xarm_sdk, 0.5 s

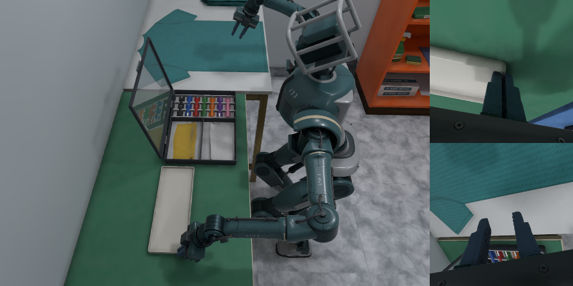R 361 -451 208, 39 -1 -92, -92 -1 -39, 30. L 447 569 22, 53 4 -84, -9 100 -1, 2. Base. Camera 270 1069 1148, 9 -66 -75, -99 -13 0
right.set_servo_cartesian([361.3, -450.9, 207.8, -157.3, -0.8, -89.7])
right.set_gripper_position(229)
left.set_servo_cartesian([446.6, 568.9, 21.5, -179.3, 32.4, -174.6])
left.set_gripper_position(18)
base.move(0.0, 0.0, 0.0)

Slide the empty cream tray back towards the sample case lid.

right.set_servo_cartesian([391.2, -404.9, 222.0, -155.0, -0.5, -89.0])
right.set_gripper_position(556)
left.set_servo_cartesian([485.0, 572.7, 21.6, -179.3, 32.4, -174.8])
left.set_gripper_position(0)
base.move(0.0, -0.1, 0.0)
